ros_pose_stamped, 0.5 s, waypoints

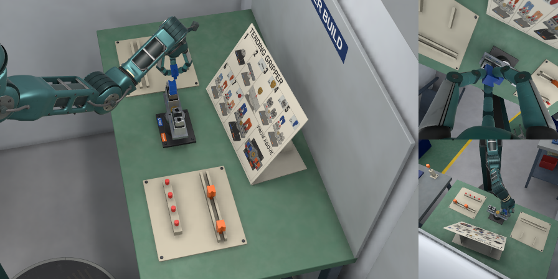R 656 130 208, 7 2 -100, -46 -89 -5, 18, tips 0 -14 151, 16 9 152, -18 10 152. Base. Camera -92 -925 1548, 39 46 -80, 78 -63 2
pose: {position: {x: 0.6564, y: 0.1304, z: 0.2082}, orientation: {x: -0.971, y: 0.236, z: -0.031, w: 0.017}}
gripper: {position: 0.0180}
thumb: {thumb_x: 0.0000, thumb_y: -0.0136, thumb_z: 0.1511}
index: {index_x: 0.0156, index_y: 0.0090, index_z: 0.1519}
middle: {middle_x: -0.0176, middle_y: 0.0102, middle_z: 0.1521}
base: {forward: 0.0000, left: 0.0000, turn_left: 0.000}

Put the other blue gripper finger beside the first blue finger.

pose: {position: {x: 0.6480, y: 0.1373, z: 0.1927}, orientation: {x: -0.972, y: 0.237, z: 0.001, w: 0.000}}
gripper: {position: 0.0033}
thumb: {thumb_x: 0.0000, thumb_y: -0.0058, thumb_z: 0.1470}
index: {index_x: -0.0004, index_y: 0.0015, index_z: 0.1439}
middle: {middle_x: -0.0016, middle_y: 0.0027, middle_z: 0.1448}
